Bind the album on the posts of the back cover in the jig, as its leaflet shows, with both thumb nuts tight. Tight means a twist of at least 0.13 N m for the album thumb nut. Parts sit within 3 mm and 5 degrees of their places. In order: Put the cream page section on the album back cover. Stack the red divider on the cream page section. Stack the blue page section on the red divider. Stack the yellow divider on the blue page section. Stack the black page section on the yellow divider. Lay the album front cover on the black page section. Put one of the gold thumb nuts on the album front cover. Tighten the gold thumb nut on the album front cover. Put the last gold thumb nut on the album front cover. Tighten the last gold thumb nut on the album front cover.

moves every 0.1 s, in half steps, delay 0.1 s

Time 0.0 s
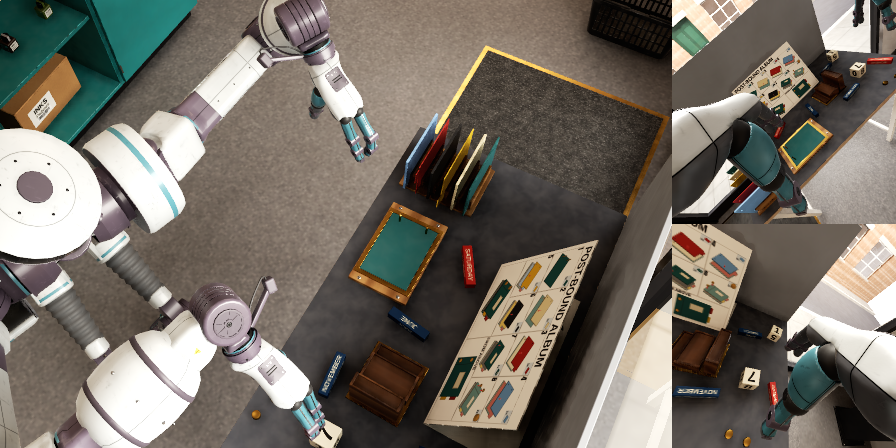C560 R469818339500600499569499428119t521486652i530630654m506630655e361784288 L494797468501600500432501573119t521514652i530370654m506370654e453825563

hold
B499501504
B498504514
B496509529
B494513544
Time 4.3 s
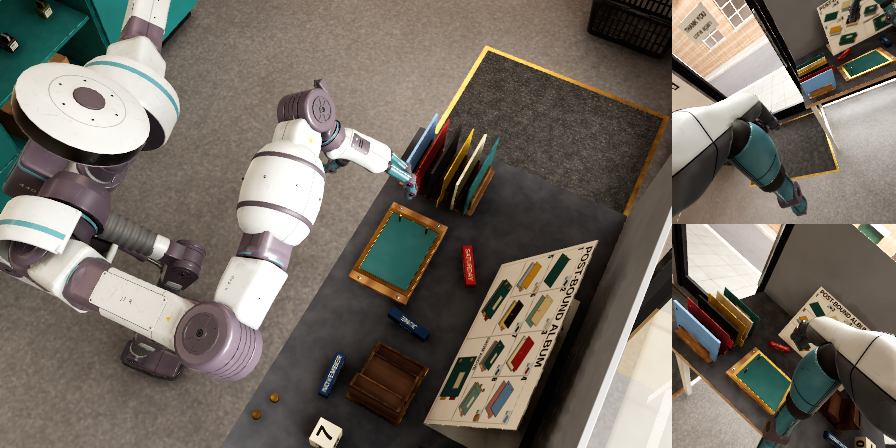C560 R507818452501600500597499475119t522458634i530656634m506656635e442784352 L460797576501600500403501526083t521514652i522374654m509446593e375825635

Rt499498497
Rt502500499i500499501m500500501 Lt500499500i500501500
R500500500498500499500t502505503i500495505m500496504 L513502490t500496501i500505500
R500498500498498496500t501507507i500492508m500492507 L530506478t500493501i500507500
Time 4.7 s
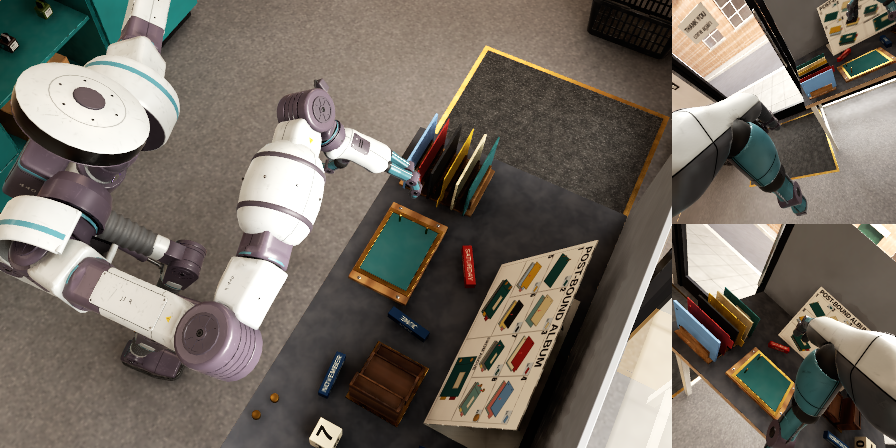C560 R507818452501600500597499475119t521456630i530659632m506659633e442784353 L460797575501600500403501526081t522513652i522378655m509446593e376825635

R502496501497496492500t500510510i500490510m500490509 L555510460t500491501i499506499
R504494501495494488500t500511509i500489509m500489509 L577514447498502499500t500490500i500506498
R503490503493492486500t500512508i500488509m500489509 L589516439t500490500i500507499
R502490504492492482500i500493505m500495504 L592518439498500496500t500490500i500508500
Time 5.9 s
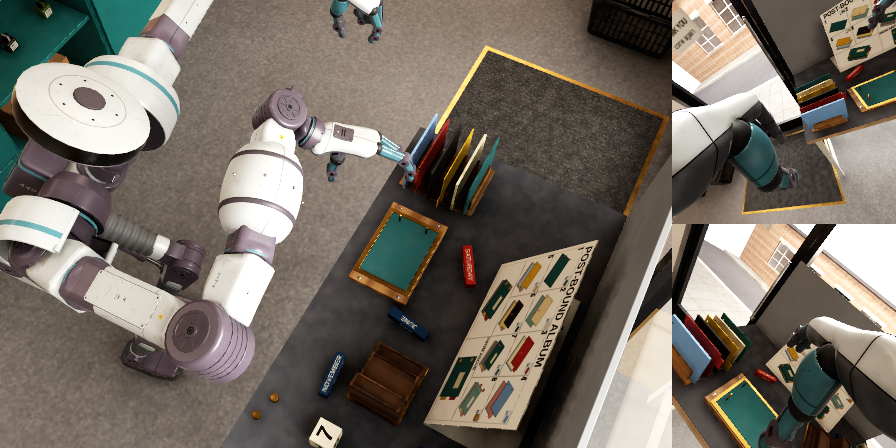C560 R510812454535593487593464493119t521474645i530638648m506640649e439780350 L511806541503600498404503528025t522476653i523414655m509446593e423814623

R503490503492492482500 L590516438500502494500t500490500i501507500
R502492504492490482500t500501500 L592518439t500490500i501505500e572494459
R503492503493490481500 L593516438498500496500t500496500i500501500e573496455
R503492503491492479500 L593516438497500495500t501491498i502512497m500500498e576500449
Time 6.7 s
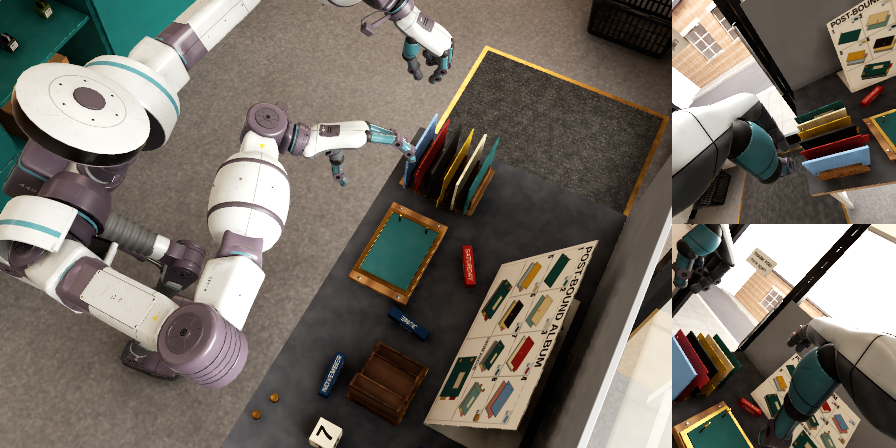C560 R512807455560578483580441509119t522478646i530639648m506639650e437778348 L549813516506600496405507530004t521460653i524426655m509446593e454810603

R503494503491490479500e494498492 L592518439498500496500t500501500e563502436
R503490503493490481500 L590516438m500500501e559500435
R503494503492492482500e495504488 L582526444500500494500e549506440
R503492503492492482500 L573536452e542510449
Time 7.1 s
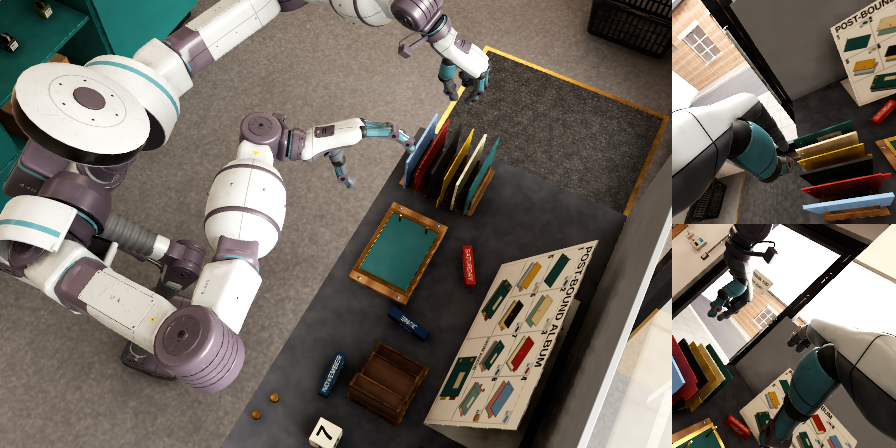C560 R513805456571568482570431518119t522478646i530639648m506639650e436779346 L568817503507600495405508531004t521459653i524425654m509445593e467811589

R505490504491492479500 L556544466
R503498503492492482500 L534558482498500496500
R504492501492492482500e495500493 L518556492e496504507
R503494503493492484500e495500490 L506558500e490502515
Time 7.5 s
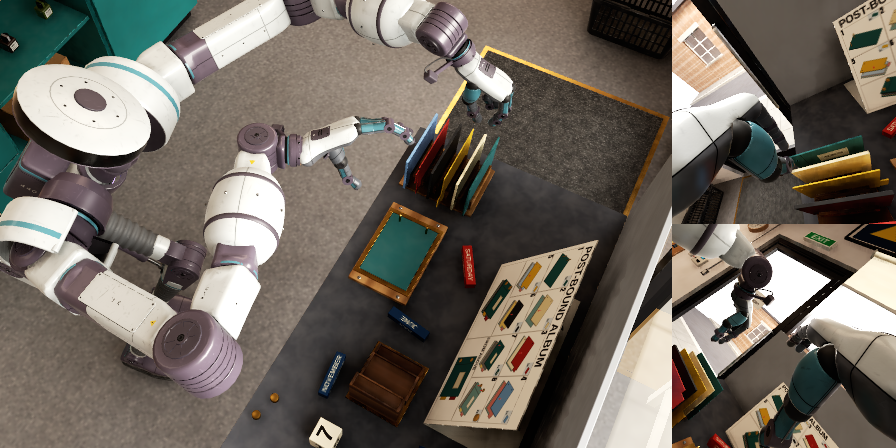C560 R514803456581557483559424526119t522478646i530639648m506639650e435779345 L578827496508600495405510531004t521459653i524425654m509445593e470813584

R502494501495494488500 L500552500e491508513
R502500501497496492500 L500550500e492510512
R503498500497496495500 L500534500e496502507
R502500501
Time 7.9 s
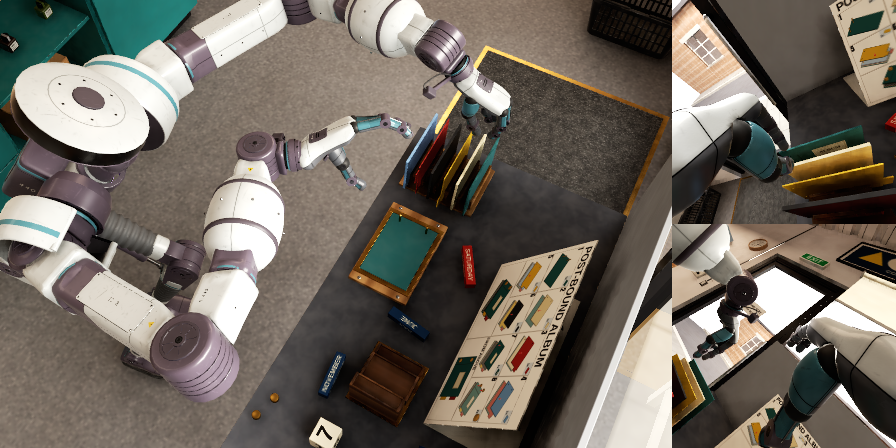C560 R515802457586549484552420531119t522478646i530639648m506639650e434780344 L578838496509599495405510531004t521459653i524425654m509445593e468813587

R500500500500500500500
L500494500
hold
R500500500 L500508500
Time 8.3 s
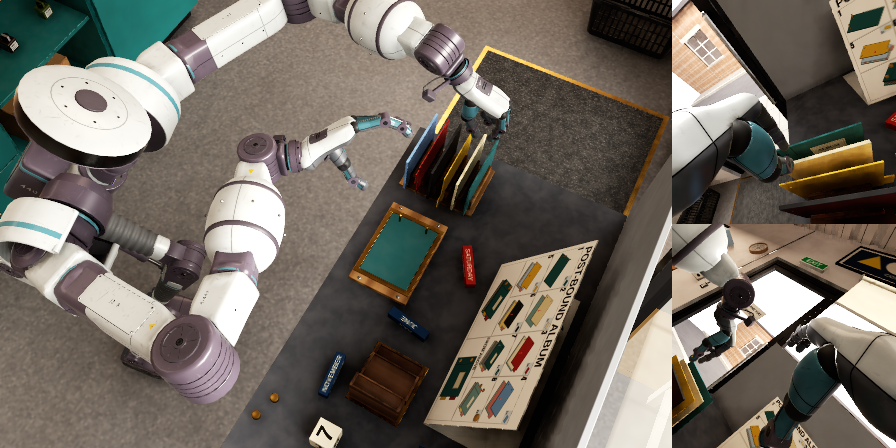C560 R515802457586549484551420532119t522478646i530639648m506639650e434780344 L578838496509599495405511531004t521459653i524425654m509445593e468813587

L498516499501502498500
L497522500
L497522500
L498520499
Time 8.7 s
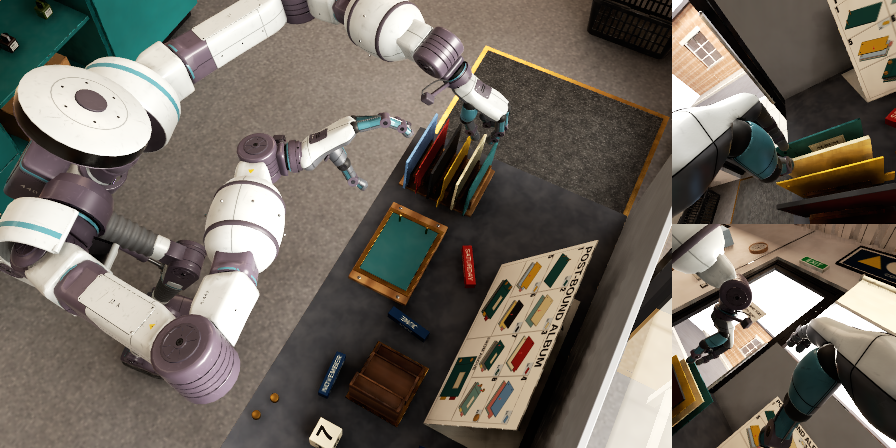C560 R515802457586549484551420532119t522478646i530639648m506639650e434780344 L578841496510599495406511532004t521459653i524425654m509445593e468815588

L500520500
L500518500
L502516501
L500512500
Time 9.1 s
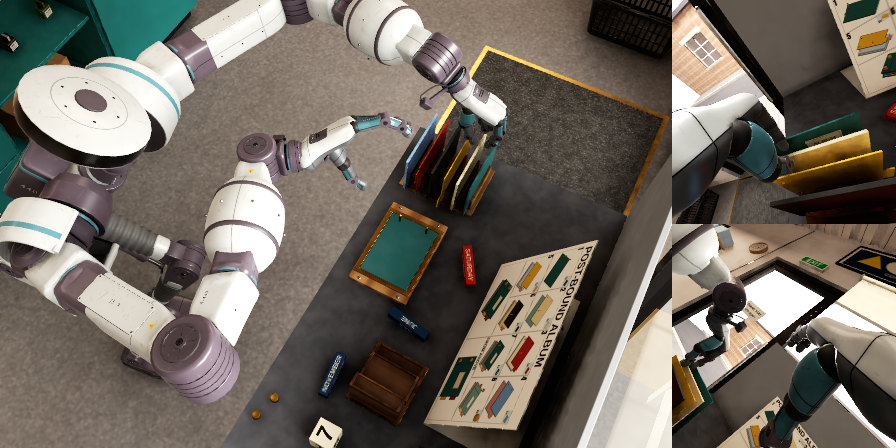C560 R515802457586549484551420532119t522478646i530639648m506639650e434780344 L578845496510599495406511532004t521459653i524425654m509445593e467816588

hold
hold
hold
Lt500498500i500501500
R500498500 Lt500496500i500503500
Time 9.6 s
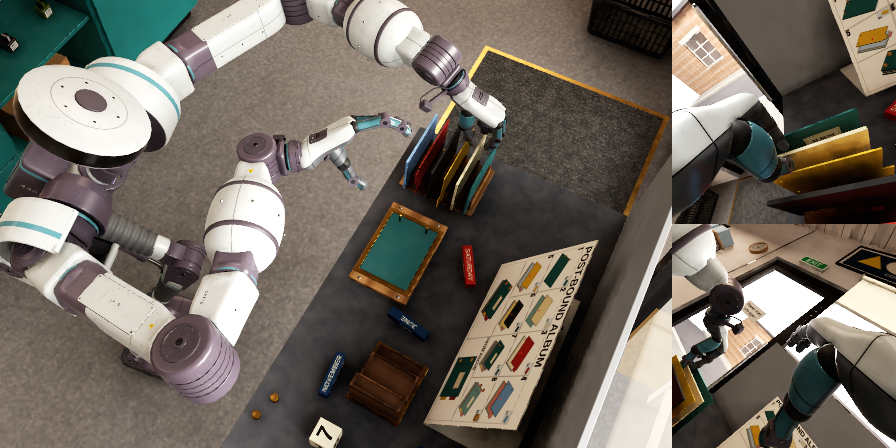C560 R515802457586549484551420532119t522478646i530639648m506639650e434780344 L578846496510599495406511532003t521459653i524425654m509445593e467816589

Lt500496500
R500496500 Lt500496500i500503500
Lt500496500i500503500
R500496500 Lt500496500i501503500
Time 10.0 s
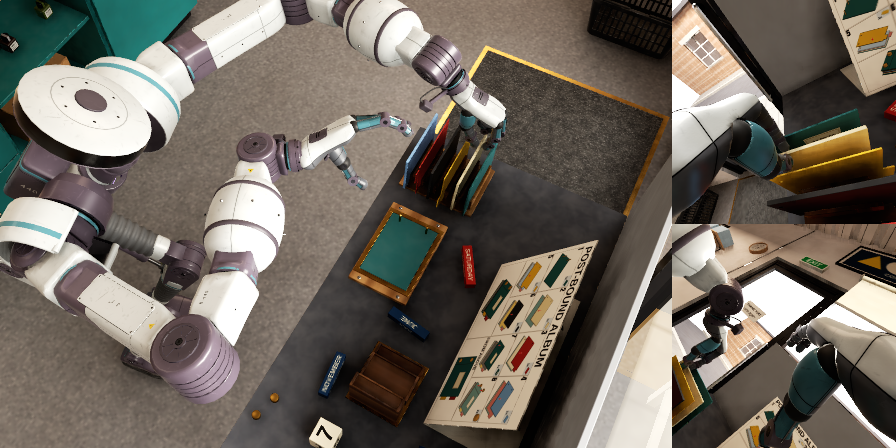C560 R515801457586549484551420532119t522478646i530639648m506639650e434780344 L578846496510599495406511532000t522454653i524429655m509445593e467816589

Lt500501500i501504500
L500496500t500494498i501506498
R502502501 L500478500t502479492i503519492m500500497
R505506504 L500454500t505465484i506530484m500501496e504490493
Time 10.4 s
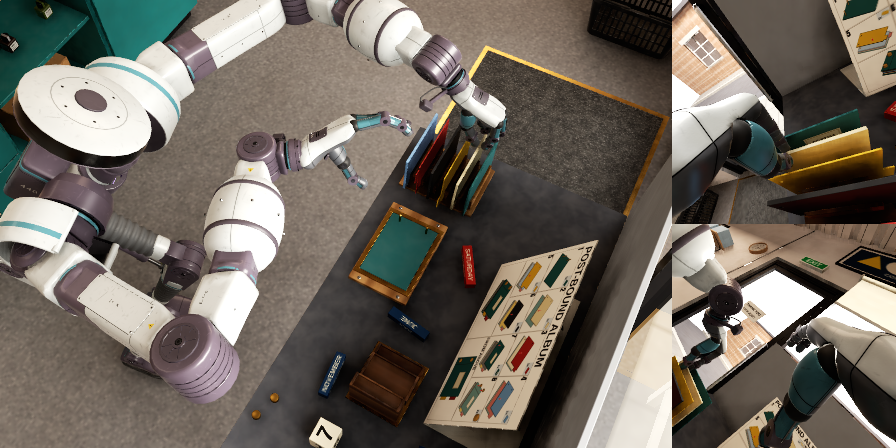C560 R515801457586549484551420532119t522478646i530639648m506639650e434780344 L578845496510599495406511532000t521453653i525432654m509445592e467815588

R505510507 L500430500t505463482i506533482m500500496e508482488
R508512509 L500416500m500500496e505470488
R511518512 L498402499i507533482m500500496e510460482
R514514515 L500384497m500500496e511456478
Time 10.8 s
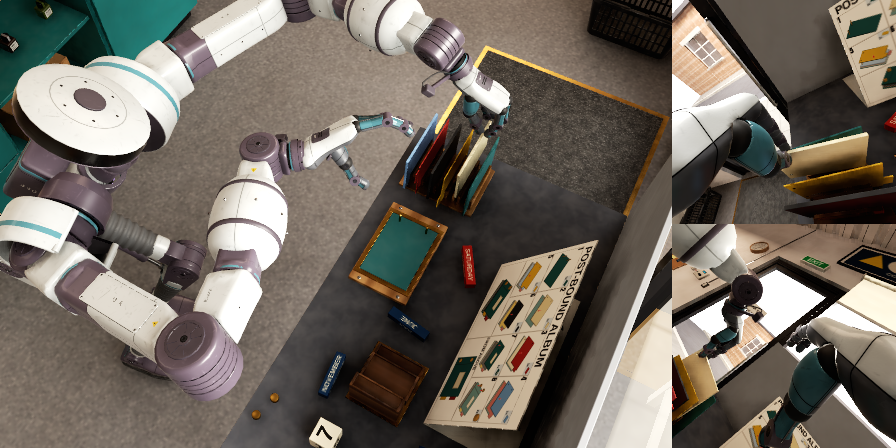C560 R517803459586549484551420532119t522478646i530639648m506639650e436781346 L578828496510599495406511532000t521451652i526432654m509446586e469809586

R513524516 L491392498500496506500t506465483m500500496
R516514519 L484396494497492510500
R516524521 L468440488494484519500t507465483m500500496
R519522521e519510521 L458480485493480526500
